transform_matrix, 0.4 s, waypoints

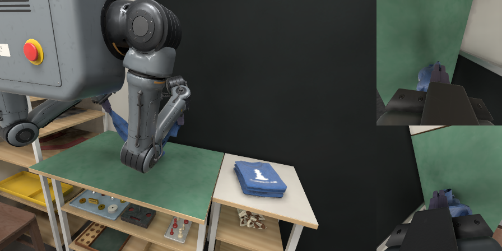R 462 -178 282, 44 0 -90, -89 -13 -43, 3. L 443 234 290, 44 0 -90, 89 -7 44, 3. Base. Camera -373 -460 571, 91 26 -33, 30 -95 7
right matrix: 0.114 -0.893 0.436 0.462 -0.992 -0.126 0.001 -0.178 0.054 -0.432 -0.900 0.282; gripper: 0.003
left matrix: 0.069 0.895 0.441 0.443 0.997 -0.075 -0.004 0.234 0.029 0.440 -0.897 0.290; gripper: 0.003
base: 0.000 0.000 0.000

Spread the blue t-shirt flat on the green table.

right matrix: 0.001 -0.853 0.522 0.468 -1.000 -0.006 -0.008 -0.224 0.010 -0.522 -0.853 0.322; gripper: 0.001
left matrix: 0.002 0.848 0.530 0.468 1.000 0.001 -0.006 0.224 -0.005 0.530 -0.848 0.324; gripper: 0.000
